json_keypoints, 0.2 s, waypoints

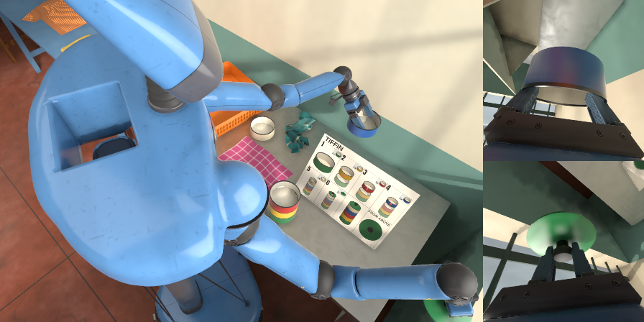R 565 -546 373, 40 -18 -90, 41 91 0, 32. L 803 131 299, 37 -56 -74, 84 55 0, 87. Base. Camera -22 -505 1298, 23 53 -81, 92 -40 -1
{"right": {"points": [517.6, -524.7, 481.4, 554.6, -569.8, 373.4, 576.1, -522.1, 373.5]}, "left": {"points": [759.1, 197.9, 387.8, 847.9, 160.2, 298.5, 758.2, 101.2, 298.8]}, "base": [0.0, 0.0, 0.000]}

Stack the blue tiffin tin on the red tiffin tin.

{"right": {"points": [518.0, -524.7, 485.4, 561.7, -555.2, 377.4, 569.9, -536.9, 377.4]}, "left": {"points": [759.6, 197.9, 392.1, 851.2, 161.9, 302.9, 756.0, 99.3, 303.1]}, "base": [0.0, 0.1, 0.000]}
